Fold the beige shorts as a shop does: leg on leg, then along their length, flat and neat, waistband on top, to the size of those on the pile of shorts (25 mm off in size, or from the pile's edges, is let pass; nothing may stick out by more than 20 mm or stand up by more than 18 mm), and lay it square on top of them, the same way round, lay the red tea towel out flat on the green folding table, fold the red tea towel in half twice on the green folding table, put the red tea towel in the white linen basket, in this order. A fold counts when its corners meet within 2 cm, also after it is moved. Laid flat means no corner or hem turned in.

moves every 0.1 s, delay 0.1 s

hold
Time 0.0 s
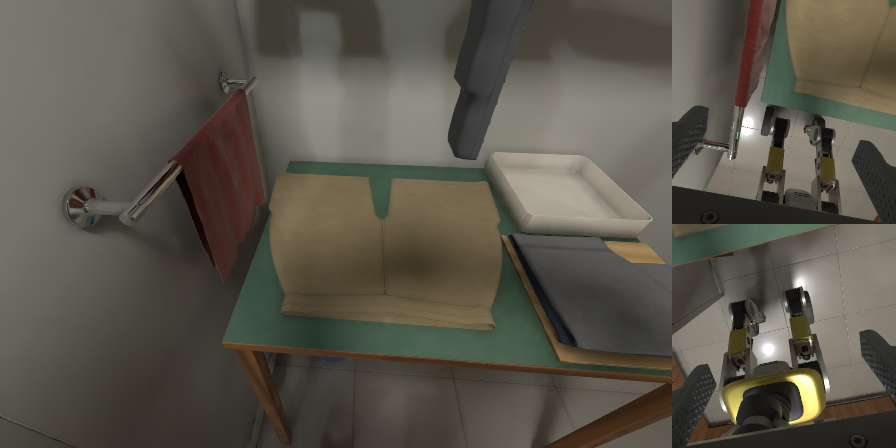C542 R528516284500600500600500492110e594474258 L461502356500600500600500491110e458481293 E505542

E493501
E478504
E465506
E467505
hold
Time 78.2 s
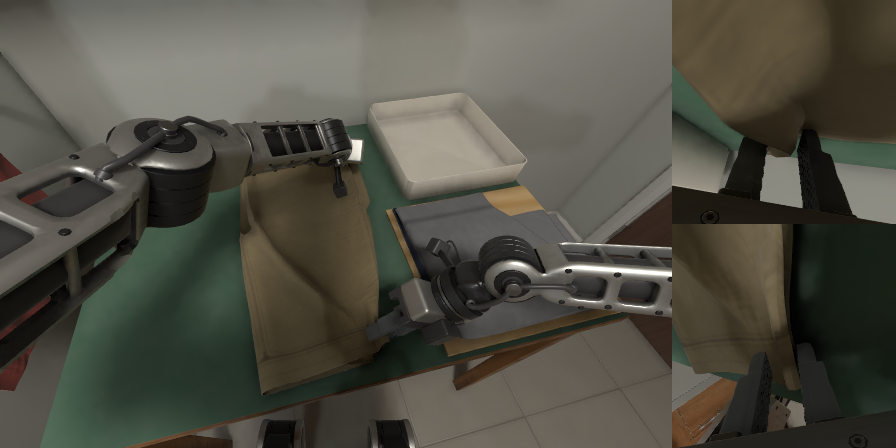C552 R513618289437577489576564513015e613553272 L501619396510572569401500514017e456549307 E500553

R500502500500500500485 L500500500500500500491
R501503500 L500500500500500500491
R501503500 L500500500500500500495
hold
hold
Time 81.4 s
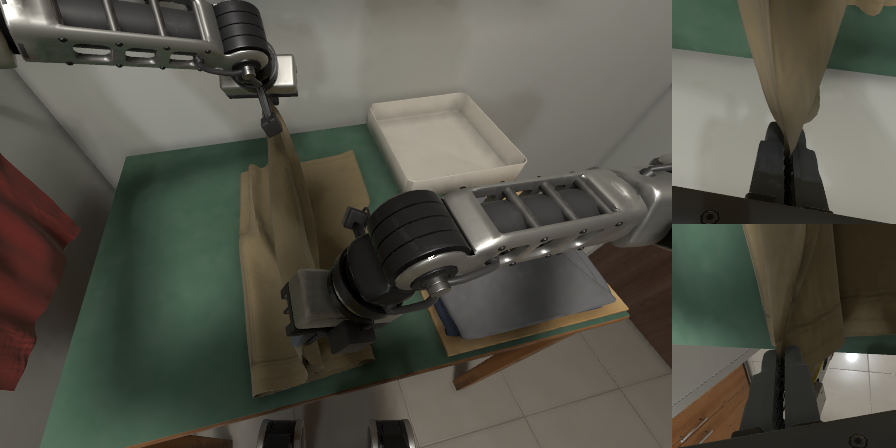C553 R486593281453588494585548523004e582552300 L467575386496574567400500494003e415514305 E500553

R485490496502499497500 L481484495499497500500
R486491496 L481484495499497500500
R486491496501499498500 L481485495499497500500
R487491497502499497500 L481485496499497500500
R487492497502499497500 L482486496499497500500
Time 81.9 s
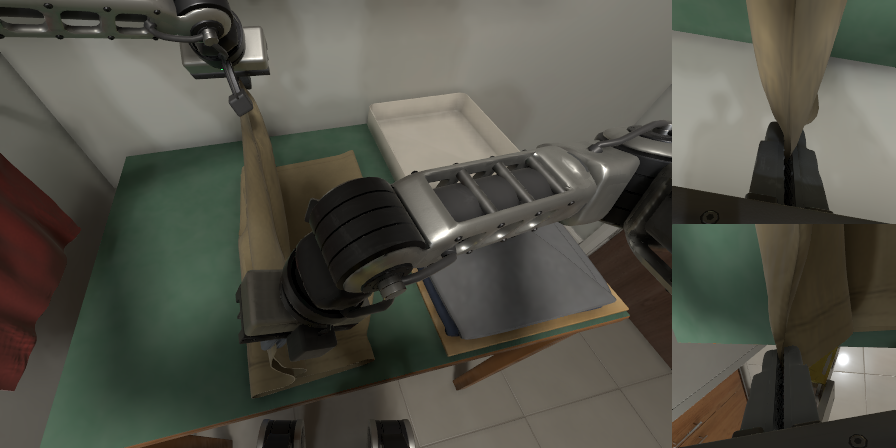C553 R478588279457590496587543525003e569549306 L457566383492575566401500488003e407509301 E500553

R487492497501500498500 L483487496499497500500
R488493496501500498500 L484488496499497500500
R489494497501499498500 L485488496
R490494497501499498500 L485489496500498500500e493493493
R491494497501499498500 L486491497499497500500
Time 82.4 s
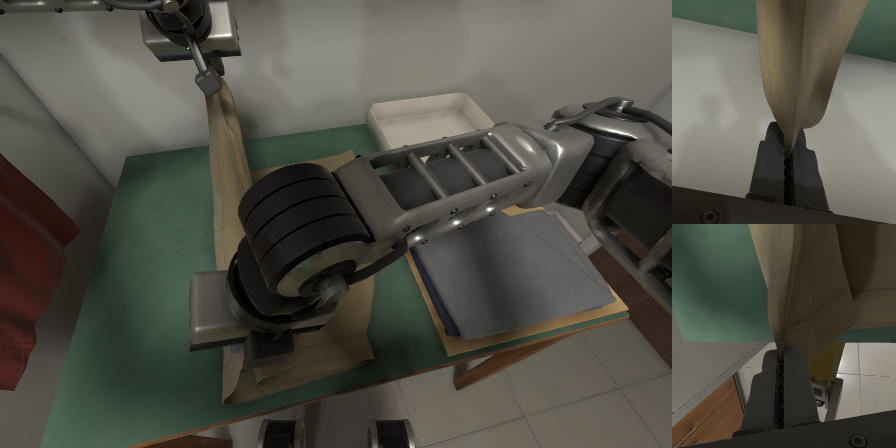C553 R471584277461592498588538527003e557545308 L447559381490576564401500484003e401507296 E500553

R491494497501499498500 L487491497
R492495499 L488492497499498500500
R493496499501500499500 L490493498
R496498499 L495496499500499500500
R498499499
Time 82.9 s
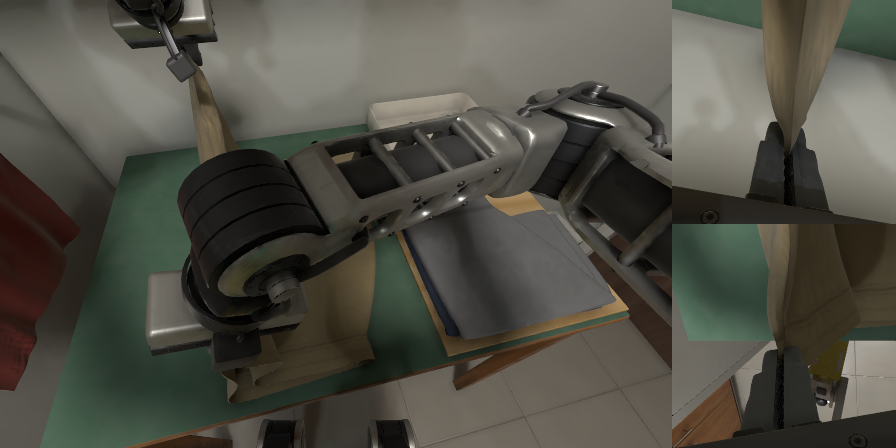C552 R466581276464593499589535529003e550542309 L441555379487577563402500480003e398504293 E500553

hold
hold
hold
hold
hold
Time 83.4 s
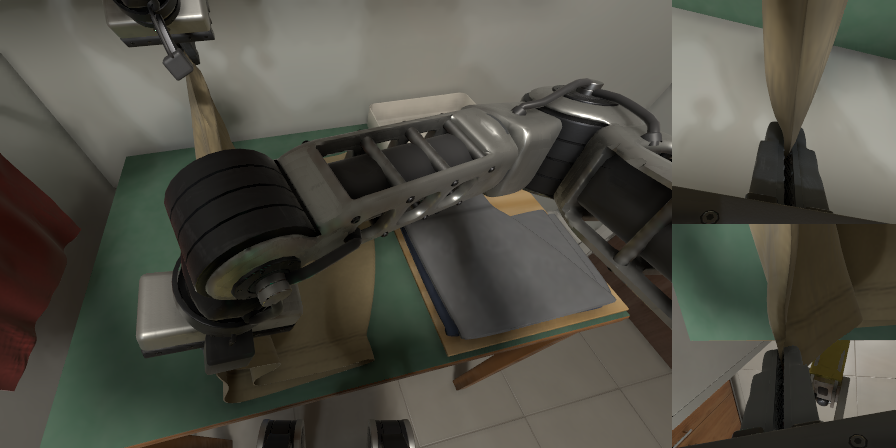C553 R466581276464593499589535529003e549542309 L440554379487577563402500480003e398504292 E500553

hold
hold
hold
hold
hold
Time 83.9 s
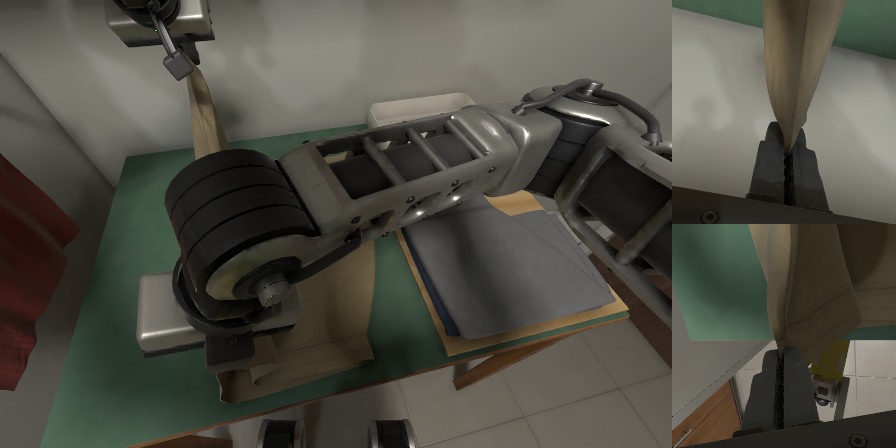C553 R466581276464593499589535529003e549542309 L440554379487577563402500480003e398504292 E500553

hold
hold
hold
hold
hold
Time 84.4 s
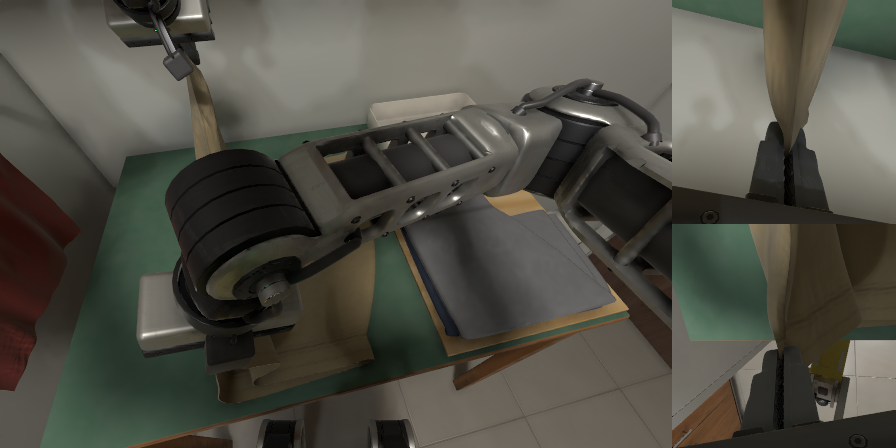C553 R466581276464593499589535529003e549542309 L440554379487577563402500480003e398504293 E500553

hold
hold
hold
hold
hold
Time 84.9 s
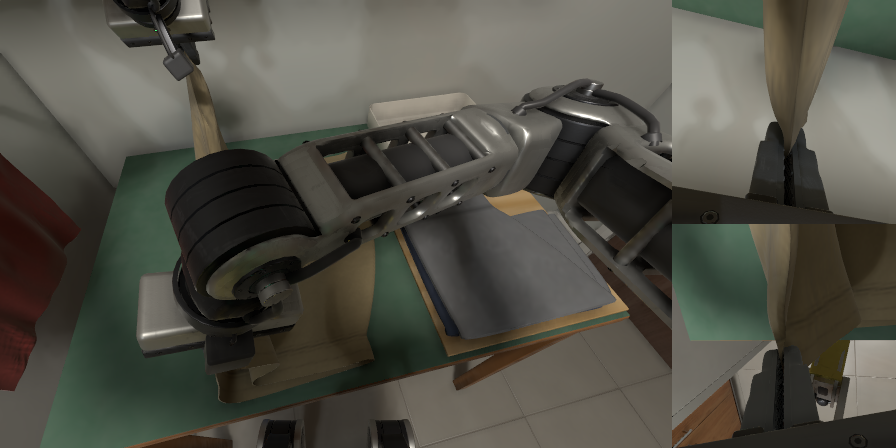C553 R466581276464593499589535529003e549542309 L440554379487577563402500480003e398504293 E500553

hold
hold
hold
hold
hold
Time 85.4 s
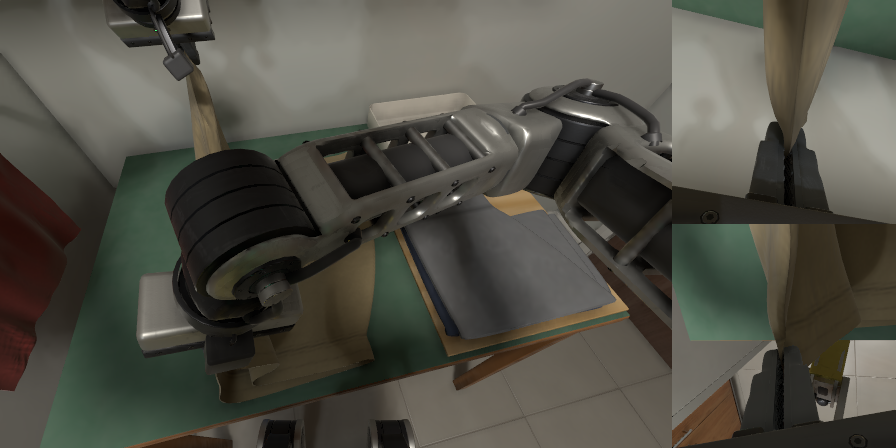C553 R466581276464593499589535529003e549542309 L440554379487577563402500480003e398504293 E500553

hold
hold
hold
R500494501498500500500 L499495500
R499489502495500500500 L498490500
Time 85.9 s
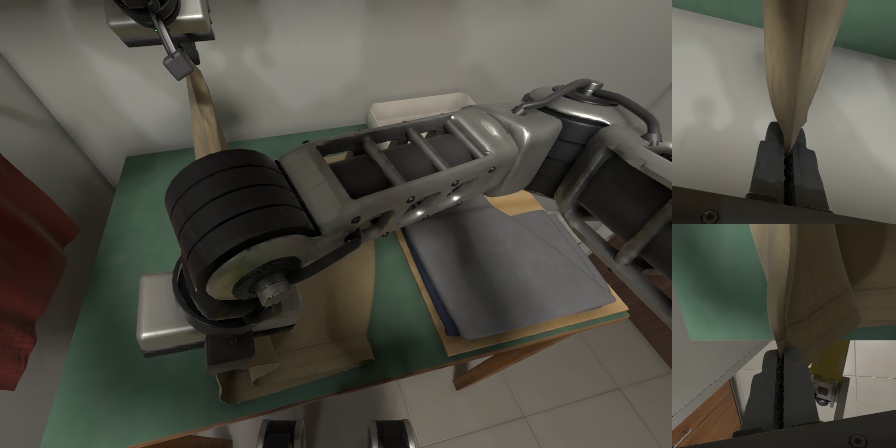C553 R466581276464593499589535529003e549542309 L440554379487577563402500480003e398504292 E500553

R498487503493500500500 L497487500
R498487502493500500500 L497489500
R499491501 L498493501
hold
hold
